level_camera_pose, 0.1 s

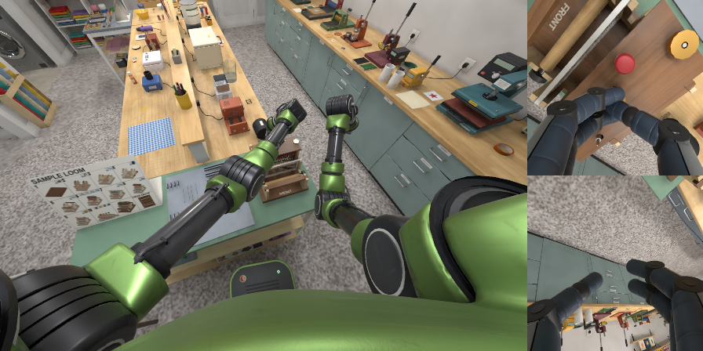R 341 592 621, 6 82 57, -90 -19 38, 25, tips 0 -22 145, 12 20 147, -12 20 146. L 50 657 577, 0 100 0, -85 -1 53, 0, tips 0 -1 139, 12 1 143, -12 0 142. Base. Camera 899, 0 85 52, 100 0 0
R585648405506582557410481538025t500500500i500500500m500500500 L513664394500600500415499553000t500500500i500500500m500500500 B500500500

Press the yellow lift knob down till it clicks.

R585648406506582557410481538025 L512663394499600500415500553000t500479487i500519489m500516491
